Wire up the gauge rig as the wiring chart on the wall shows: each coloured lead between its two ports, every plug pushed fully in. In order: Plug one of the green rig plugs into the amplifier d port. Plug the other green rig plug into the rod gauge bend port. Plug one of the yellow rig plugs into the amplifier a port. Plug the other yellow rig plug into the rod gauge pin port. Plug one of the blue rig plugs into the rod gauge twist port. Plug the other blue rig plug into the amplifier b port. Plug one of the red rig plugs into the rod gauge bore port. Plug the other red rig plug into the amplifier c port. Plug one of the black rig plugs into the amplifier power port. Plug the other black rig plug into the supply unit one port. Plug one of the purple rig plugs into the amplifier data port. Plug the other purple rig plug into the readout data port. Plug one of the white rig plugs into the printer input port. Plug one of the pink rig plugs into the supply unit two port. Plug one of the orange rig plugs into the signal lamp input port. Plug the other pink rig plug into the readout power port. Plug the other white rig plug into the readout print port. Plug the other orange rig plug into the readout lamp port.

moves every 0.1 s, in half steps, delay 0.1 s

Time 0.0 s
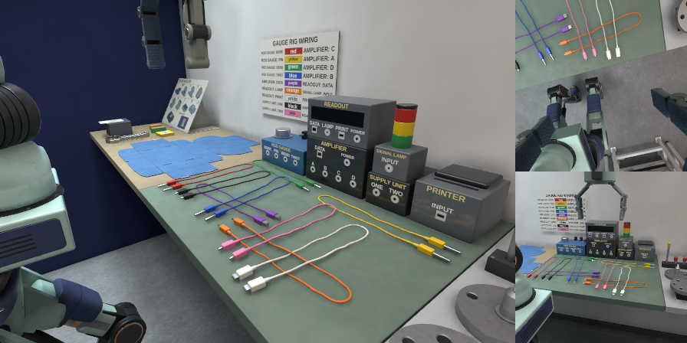C521 R471503359501600499558499418138e384430374

hold
B500498500
B498492500
B496485500
B495478500
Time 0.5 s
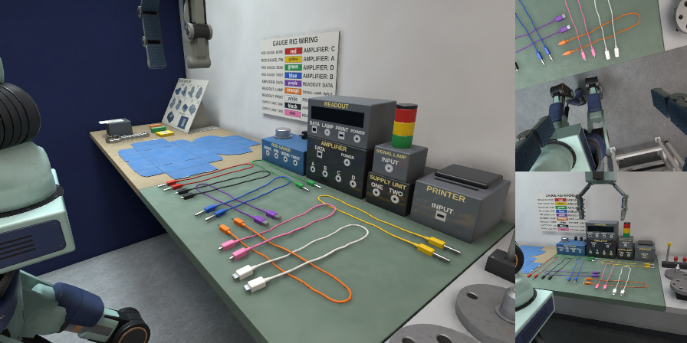C521 R471503357501600499558499418138e384430373

B494472500
B493469500
B493468500
B493468500
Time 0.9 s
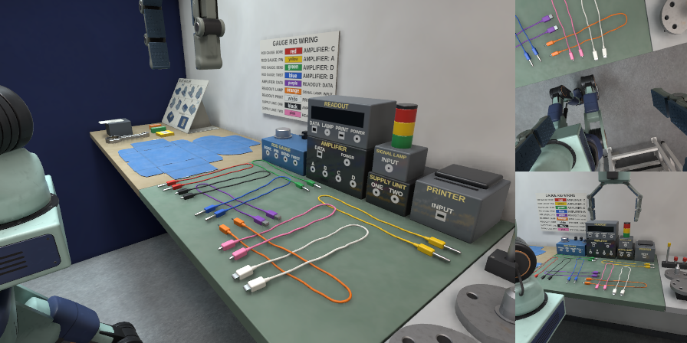C521 R477503344501600499558499418138e390430359

B494470500
B495474500
B496480500
B497487500
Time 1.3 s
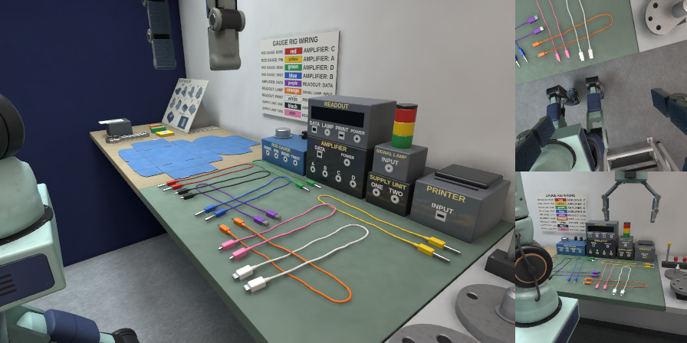C521 R482503333501600500558499418138e395430348

hold
hold
hold
hold
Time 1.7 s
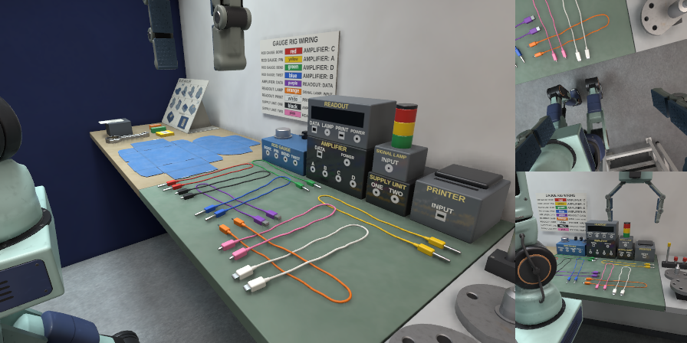C521 R482503332501600499558499418138e395430347

hold
hold
R505508513501506499496
R511516529503512497488
R517526552501520496500
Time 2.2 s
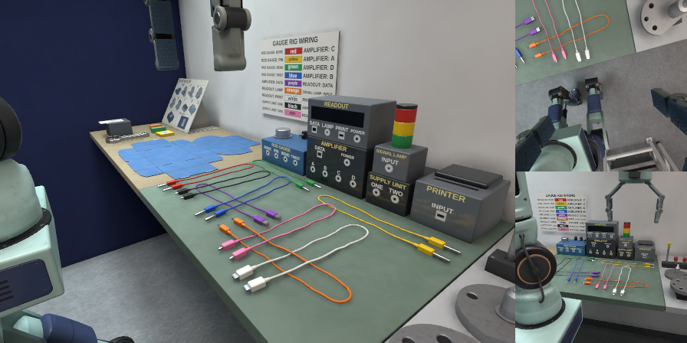C521 R483504334501600500555499417138e396430347

R523536569503526494478
R529544583505532491500
R532548591504536490467
R532548594504536490500
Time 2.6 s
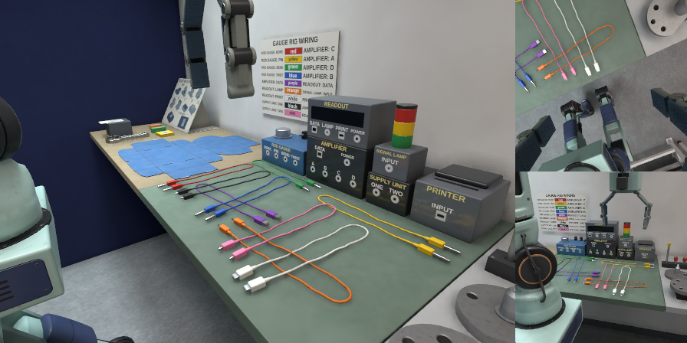C521 R488512350507600502536499407130e398430348

R532548597504536487471
R533550595504536487500
R532550597503538489488
R533550595503538489500
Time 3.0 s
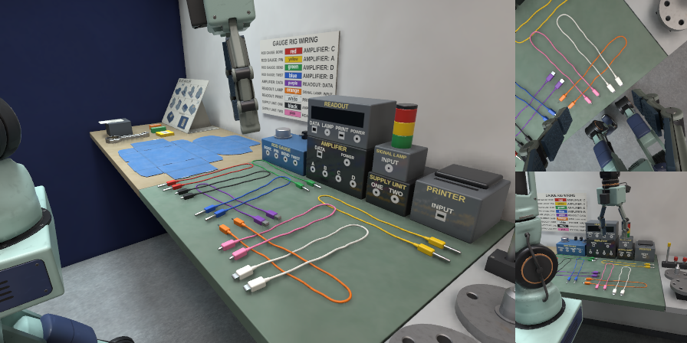C521 R496523371515599500509499400093e405430349

R533548598501536487485
R533548595498536487500
R533550598498536487486
R535548597500536489500
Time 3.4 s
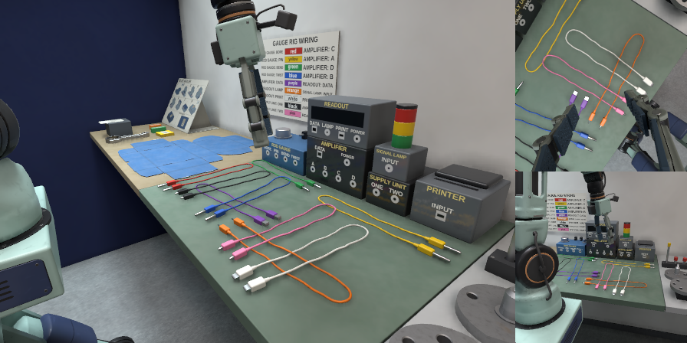C521 R503534392522597494481498402073e421433354

R533548595500536489486
R535550594497536489500
R533550595495536487485
R536550595494536489500e571560585
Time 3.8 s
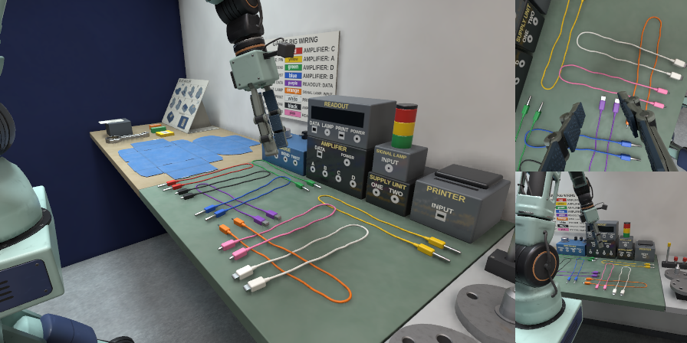C521 R510544412526595485455499411053e438442369

R535548594494536489486e566570591
R536550593496534490500
R535552594496534490491
R534556588494534492500
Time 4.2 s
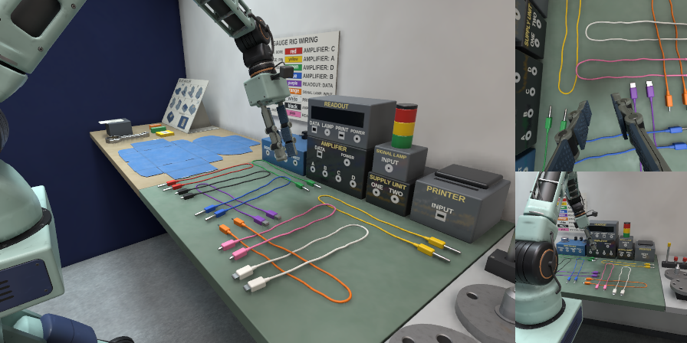C521 R518555433527593474432499426033e452460390

R531560580496532493500
R527560564498528496500
R522556552500524497500
R518544536500518497500
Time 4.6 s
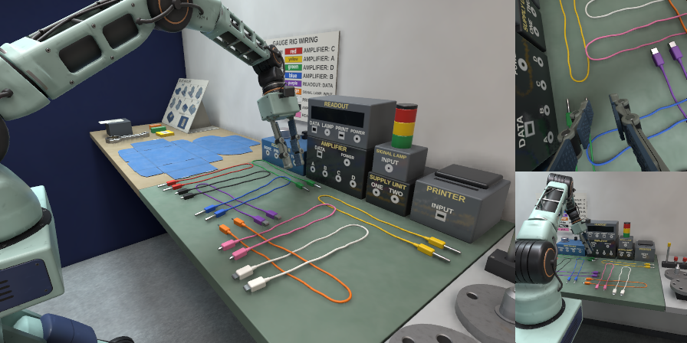C521 R524568450523591465417499444029e458486407

R512530522500512497500
R506516511
hold
hold
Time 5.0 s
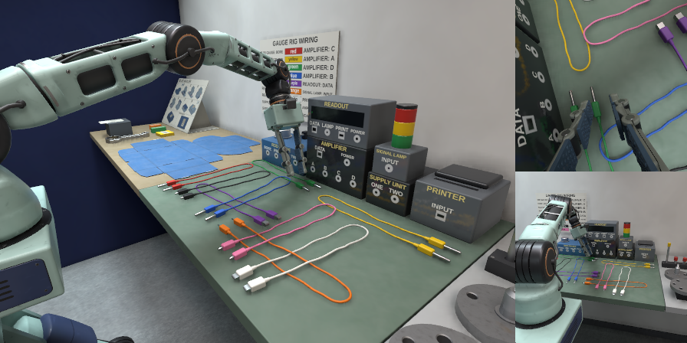C521 R526573454521591463413500451029e458495411

R500498500500500500500
hold
hold
R506508506507500504500
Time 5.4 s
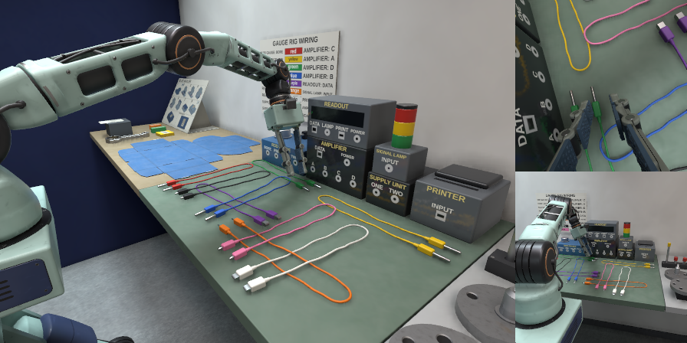C521 R526573454521591463413500451029e458495411

R513516512513500507500
R514528511513500507500
R510538510509500505500
R506534506506500503500
